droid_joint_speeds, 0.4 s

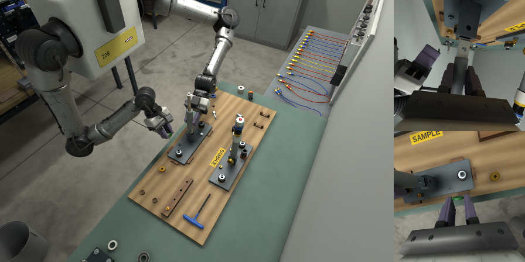R joints -2 11 -43 132 -14 -104 43, 327 -78 114, 46 -3 -88, -6 -100 0, 21. L joints 66 40 -108 115 51 -6 -174, 392 8 146, 11 -89 -45, 99 12 0, 25. Torso joints 470. Base. Camera 754 -534 865, -33 54 -77, 86 51 -1

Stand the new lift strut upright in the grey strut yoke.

[0.00, 0.00, 0.00, 0.00, 0.00, 0.00, 0.00, 0.89, -0.04, -0.02, -0.02, -0.05, -0.03, 0.04, 0.00, 0.85, 0.000, 0.000, 0.000, 0.000]
